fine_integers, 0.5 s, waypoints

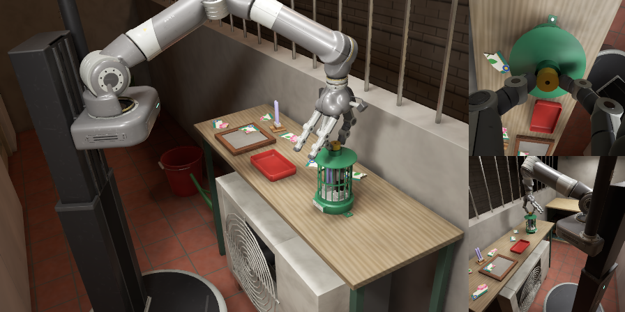R 709 -6 232, -1 0 -100, -80 -61 1, 27, tips 0 -26 176, 30 124 157, 0 25 179, -30 125 157. Base. Camera 517 -1191 883, -8 86 -50, 99 4 -10
70924,-637,23213,28114,-13939,-71,2743,0,-2574,17570,3034,12445,15727,0,2498,17878,-3034,12479,15675,0,0,0

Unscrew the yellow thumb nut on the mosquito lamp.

70894,-571,23187,30987,-4791,-63,993,0,-1358,17082,3034,11284,16651,0,134,16941,-3034,11156,16737,-18,0,0
